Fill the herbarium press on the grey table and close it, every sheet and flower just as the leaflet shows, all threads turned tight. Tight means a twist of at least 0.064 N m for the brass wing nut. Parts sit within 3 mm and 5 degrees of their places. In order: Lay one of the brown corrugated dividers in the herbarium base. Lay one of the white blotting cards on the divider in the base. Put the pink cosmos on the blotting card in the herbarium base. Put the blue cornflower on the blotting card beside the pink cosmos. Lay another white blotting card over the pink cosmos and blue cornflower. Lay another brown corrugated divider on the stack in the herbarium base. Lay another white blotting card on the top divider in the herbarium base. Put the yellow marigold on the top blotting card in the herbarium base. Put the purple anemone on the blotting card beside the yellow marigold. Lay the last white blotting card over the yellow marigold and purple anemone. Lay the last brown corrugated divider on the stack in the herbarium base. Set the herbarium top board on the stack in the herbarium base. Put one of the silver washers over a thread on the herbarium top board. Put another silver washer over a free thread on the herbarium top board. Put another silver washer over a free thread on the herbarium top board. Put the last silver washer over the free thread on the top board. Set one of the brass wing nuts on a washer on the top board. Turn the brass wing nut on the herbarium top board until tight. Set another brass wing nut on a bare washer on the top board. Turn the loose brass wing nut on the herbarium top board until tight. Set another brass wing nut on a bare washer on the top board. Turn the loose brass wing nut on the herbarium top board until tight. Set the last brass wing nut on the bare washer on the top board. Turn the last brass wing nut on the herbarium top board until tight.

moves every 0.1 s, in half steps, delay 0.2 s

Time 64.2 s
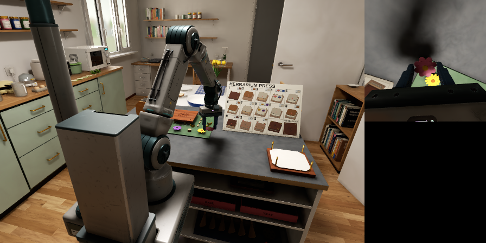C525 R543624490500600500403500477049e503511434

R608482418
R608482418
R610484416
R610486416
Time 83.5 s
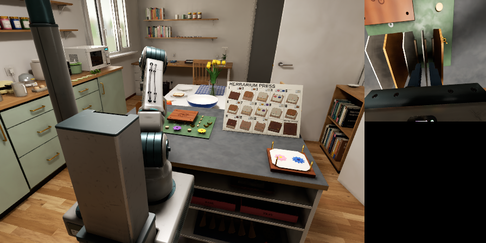C525 R449605549500600500471500404016e471531465

hold
hold
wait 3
R500482500
R500462500
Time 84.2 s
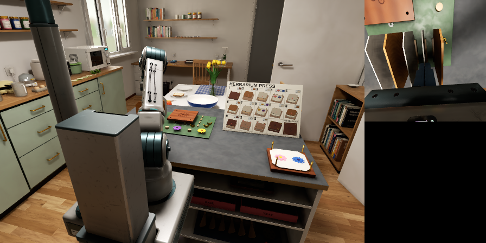C525 R449605549501600500471500404001e471531465

R500440500
R510434497499498498500
R556454488497488490500
R608480473494476479500
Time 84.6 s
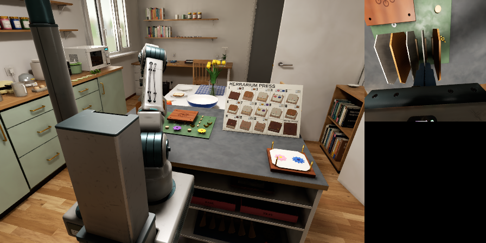C525 R449594549501600500472500404001e470529464

R639494464491470474500
R640494463489468476500
R636498461483468475500
R633500454479466473500
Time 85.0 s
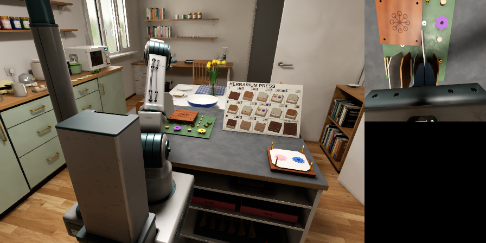C525 R474591543517599496491497400001e477524459

R627504446475464471500
R623504437473462471500
R618508427467460467500
R613510421463458465500
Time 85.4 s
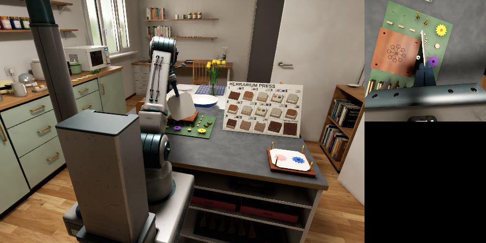C525 R501592532537592487514480403001e483519454

R610510416461456465500
R608512410458454464500
R604514406452456464500
R599516402448460464500
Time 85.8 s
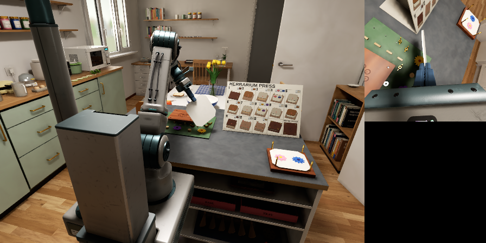C525 R524594515564574479533450420001e484514447

R598516400445468467500
R598518400446474468500
R597520403448480472500
R597522406453482475500
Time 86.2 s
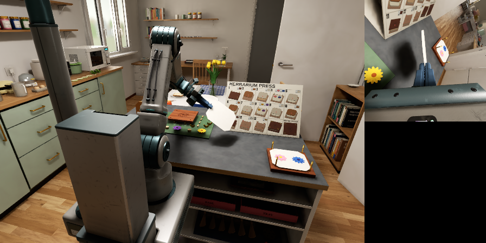C525 R542597497582551474534420450001e485512444

R598522408460484480500
R599522409467488483500
R599526412475490487500
R600530416482492489500
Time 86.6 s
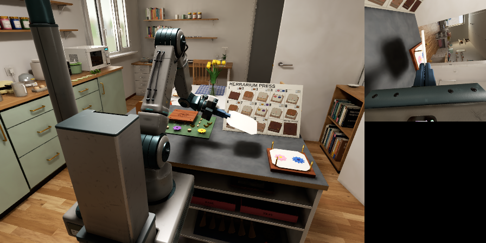C525 R564602475593526473523404485001e491514445

R601530418490496493500
R604532418495498496500e563522500
R604534418e568524493
R601534421e568526493
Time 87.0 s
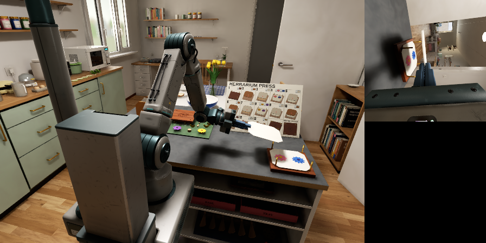C525 R585608458595518474517402495001e501518447

R586528432500500500500e558526494
R567520449e545520493
R538512471
R513504490
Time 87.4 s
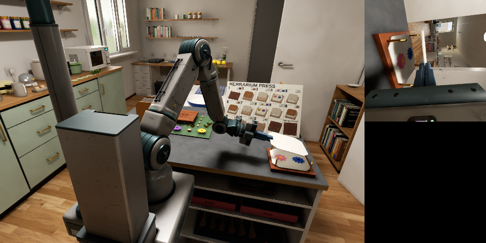C525 R603614444595518474517402496001e514523445

hold
hold
hold
hold
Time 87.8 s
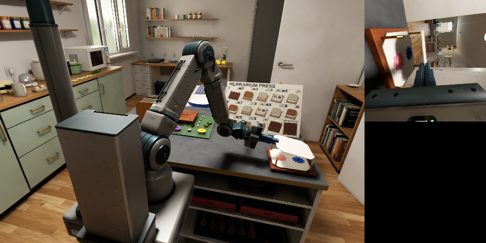C525 R605615443595518474517402495001e515524445

R500502503
R501508504499502498500
R501522504
R501536502
R499544498
R499544498
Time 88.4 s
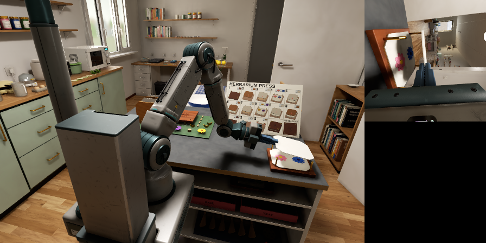C525 R605617444595517473517401496001e516528448

R500538500
R500528500
R500516500
hold
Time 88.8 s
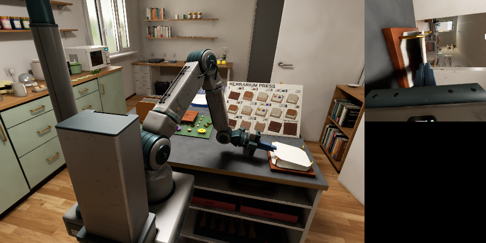C525 R605626444595517474517401496001e519534452

hold
hold
R499500498500500500526
hold
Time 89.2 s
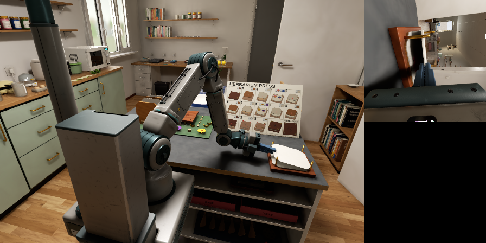C525 R605627444595517474517401496001e520535452

hold
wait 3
R494500502
R486500505
R476500508
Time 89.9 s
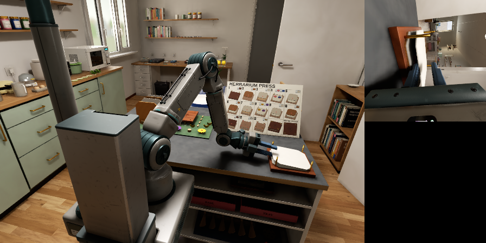C525 R605627443595517474517401496027e520535452

R470500507
R469500509
R467496510e487490500
R459472516501500502500
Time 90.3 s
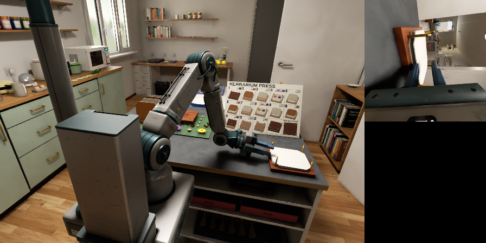C525 R600627445595517474517402496027e517534454

R446450521504502505500
R426444539510508513500
R410454554516514521500
R400462564518516527500
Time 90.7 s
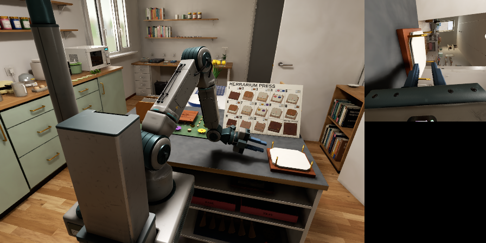C525 R590621448594520473519402494027e508524449

R396464564518518527500
R396466564519520525500
R395468567520522523500
R395470567521522521500
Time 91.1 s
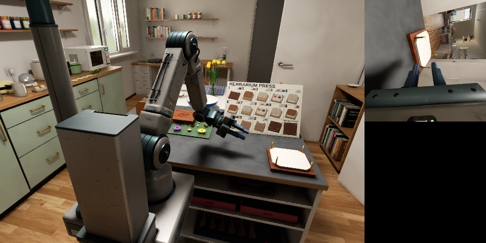C525 R570613461585540467534408479027e496513441

R394472568523524523500
R393472567524526522500
R393474567525528519500
R394476568528530517500
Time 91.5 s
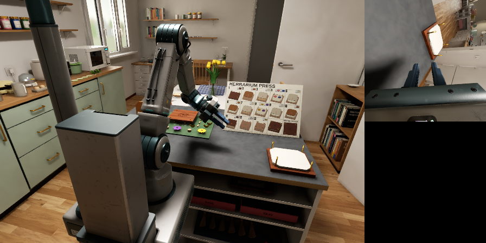C525 R548607475572558462543420459027e489509438

R392478570528532517500
R392478570528534517500
R391480571525536516500
R391480571525538516500
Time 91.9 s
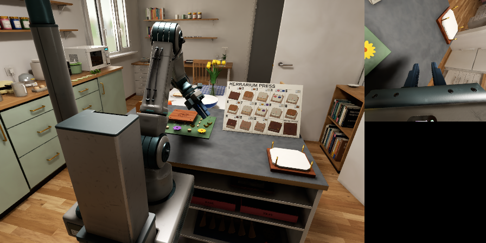C525 R526602489556573461540435436027e485509440

R391482571524538515500
R391484571527538515500
R389486572528538514500
R391486571528538514500
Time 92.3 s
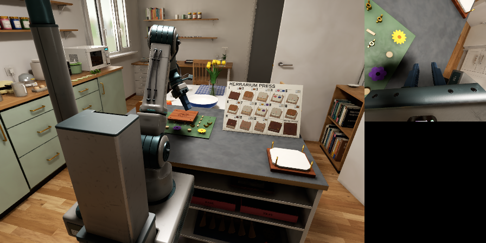C525 R503598503537585463527452416027e482513445

R390488574531538514500
R390492577533538513500
R391494578534538515500
R390496577532540516500
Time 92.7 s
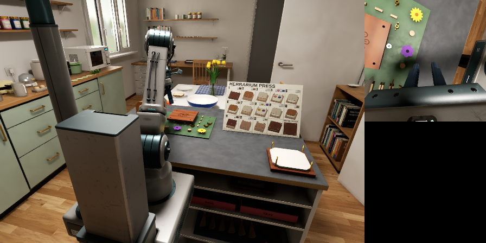C525 R480595518520595475506473404027e477516450

R394494576531540517500
R409494565527534515500
R429496552520526513500
R462498529513516507500
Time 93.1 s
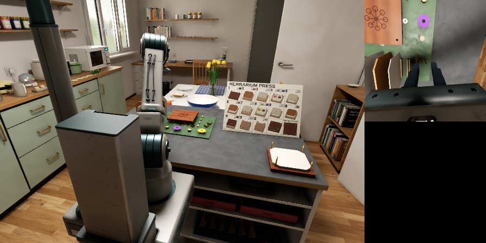C525 R458594534505600492480494402027e471519454

hold
hold
hold
hold
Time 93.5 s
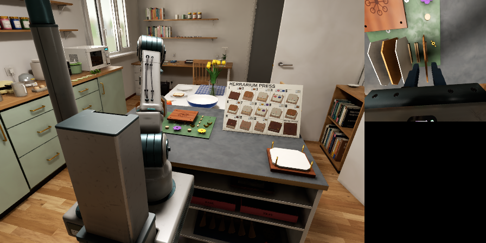C525 R451593539500600500471500404027e470520455

R500500500
R496508501500500500491
R485520504
R479534506
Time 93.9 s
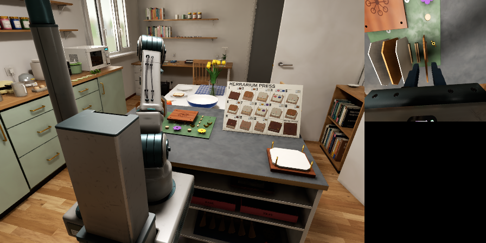C525 R451594539500600500471500404021e470520455

R479542506
R485542504
R493536500
R498524501
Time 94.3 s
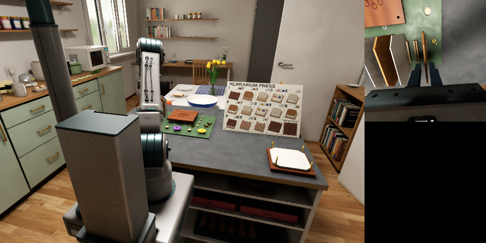C525 R447602540500600500471500404018e468523457

hold
hold
hold
R499500498500498500482
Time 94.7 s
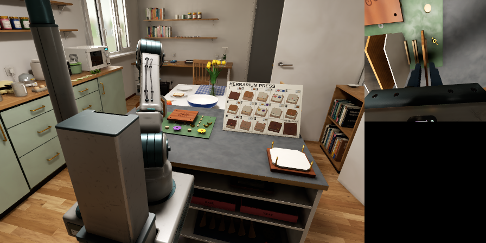C525 R447605541500600500471500404018e468523458

hold
R500500500500500500500
hold
hold
hold
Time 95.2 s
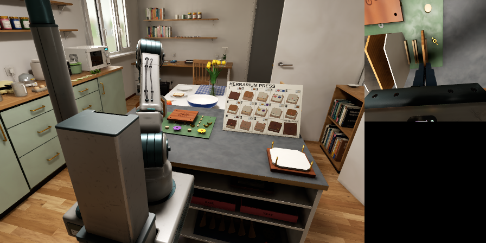C525 R446605540500600500472500404003e468523458

R502480499
R502460499
R500440500
R506432495
R539438472508506494500
R580448447516514491500
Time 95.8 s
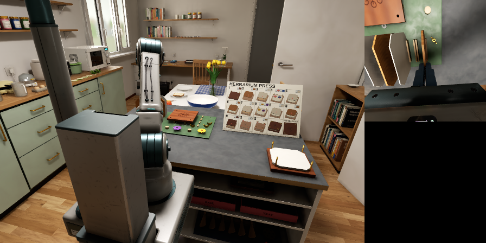C525 R447596540500600500472500404003e468521456

R603454431522516489500
R606456432522516489500
R603458434520516487500
R602458432522516489500
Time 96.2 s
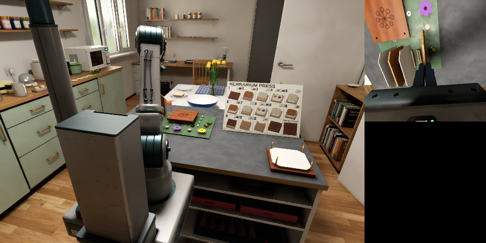C525 R463586530507599511464513408003e473506436

R603462431522516489500
R605468430520516490500
R605476430519516488500
R605480430520514487500
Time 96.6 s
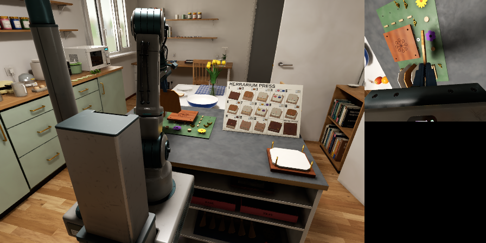C525 R484577516516595525455530416003e475498414

R607486429522514486500
R609490429519514485500
R609496429518514484500
R607500429518514484500
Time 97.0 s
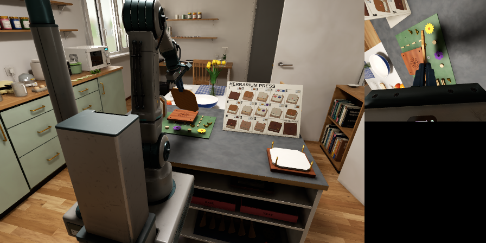C525 R505574501528589537450546426003e474495395

R607504426519514483500
R610506426519514483500
R608512428518512484500
R608516428518510484500
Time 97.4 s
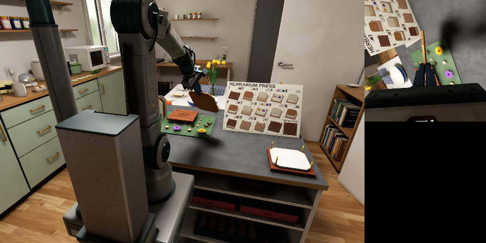C525 R528574486541579545450561438003e471495384

R607520429521508484500
R604522428521504484500
R601524431519500485500
R600526434519498485500
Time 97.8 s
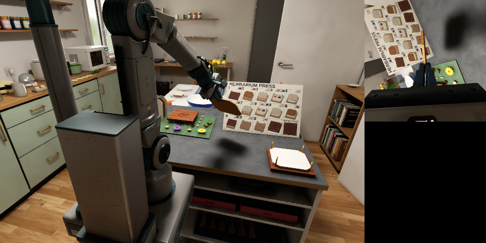C525 R550578471552567552454574451003e471495382

R599532435519494488500
R600536434519490488500
R596542434519486488500
R594548436520484487500e614532639
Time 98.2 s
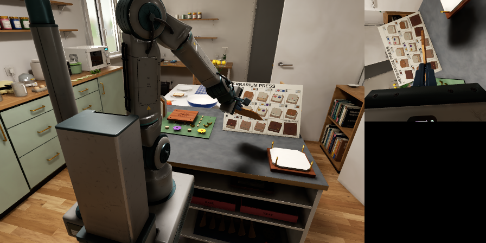C525 R570584458556555562462584460003e480495391

R591552438519478488500
R588556438520474490500
R587558439522472489500
R585562440520470487500
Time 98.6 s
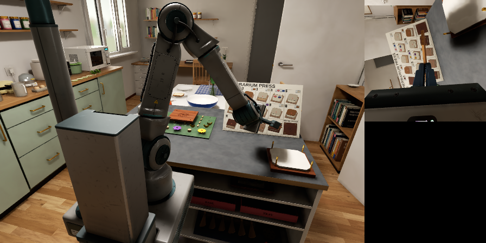C525 R589594444551542576475591467003e508505417

R584562439522470486500
R581562438522472486500
R569554445519476488500
R553542457516482491500e577580433
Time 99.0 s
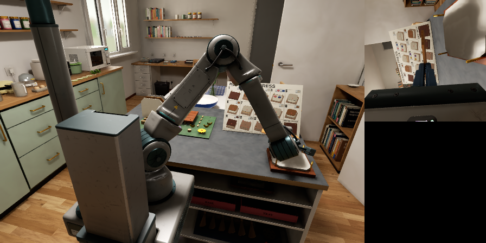C525 R606607432536526590489597476003e543530415

R529522475509490496500e540540447
R512506489503496498500
hold
hold
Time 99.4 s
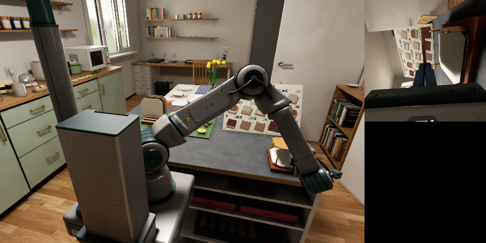C525 R616615424526516595496599485003e553541406

hold
hold
R502506499
R502514496
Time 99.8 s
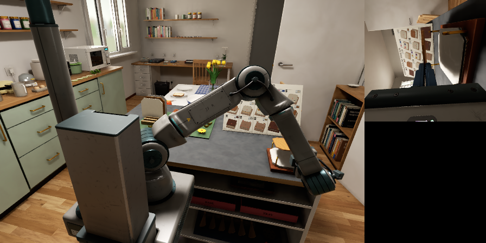C525 R616615424526516595496599484003e553541406

R502526496
R500536500
R500544500
R500542500
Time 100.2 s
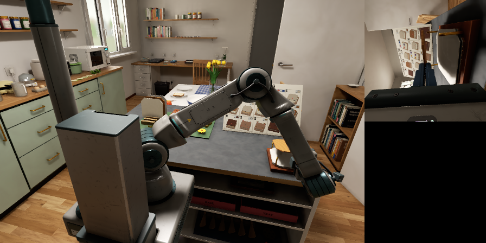C525 R616618424526516595496599484003e555544405

R500536500
R498528501e510516487
R500516500
hold
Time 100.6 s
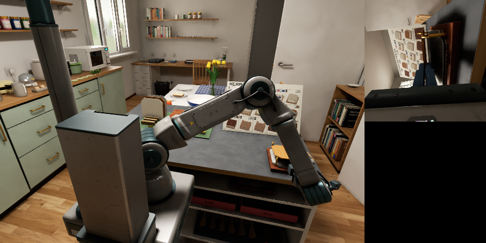C525 R616626424526516595496599484003e558550404

hold
hold
R499500498500500500521
hold
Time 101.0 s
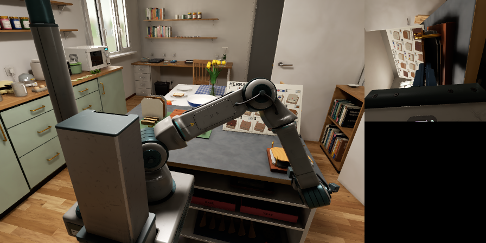C525 R616628424526516595496599484003e558550404

hold
hold
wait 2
R498500494
R496500485
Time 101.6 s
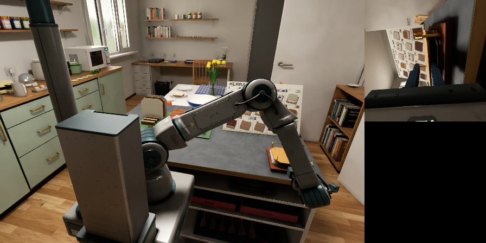C525 R616628424526516595496599484024e558550404

R493500475e502496473
R491500472e500490460
R491500469e501494464
R490496470
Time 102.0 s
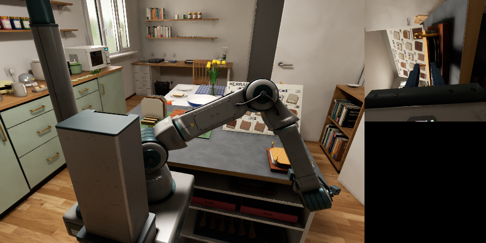C525 R615628419526516595496599484024e559549399

R478474474499496506500e488474481
R459452483498490511500e473446475
R422454509492478526500e464436495
R388474541488466540500
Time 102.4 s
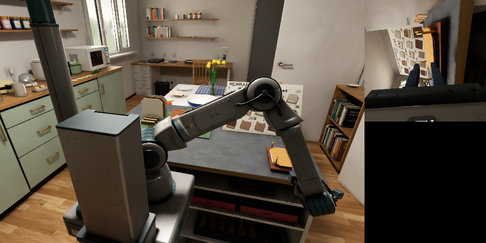C525 R610623414523518596493598483024e556543394

R370486564482462546500
R372488570481464545500
R380490577480468540500
R389492585479472536500
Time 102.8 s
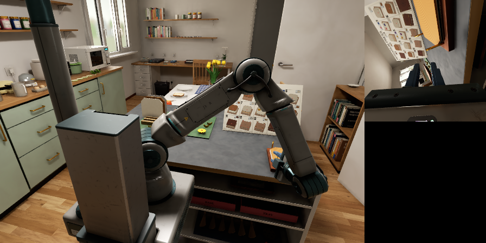C525 R586619424494530595471591469024e547531402

R394492591481474532500
R397492596482476529500
R401492598483478528500e446472564
R406492602482480526500
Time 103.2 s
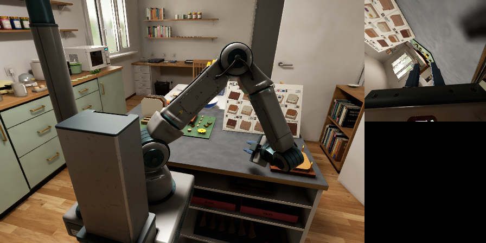C525 R564617443469538587458577452024e537523414

R408494603483482523500
R409494602481482522500
R412494602480482520500
R413494604479484519500
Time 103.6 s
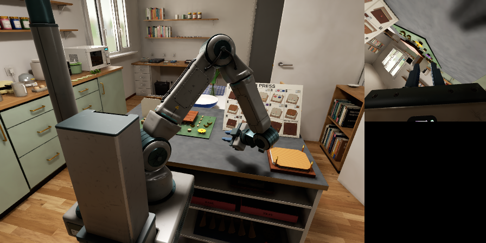C525 R545616464451542577453562437024e525518426

R414494606481486517500
R414494606482486516500
R416496604482486516500
R416496604482486516500
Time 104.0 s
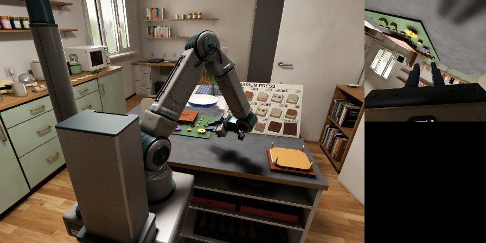C525 R528615485438545565454546424024e515517435

R419496605482486516500
R419496605482486516500
R420496606481488515500
R420496606480488513500e464532558
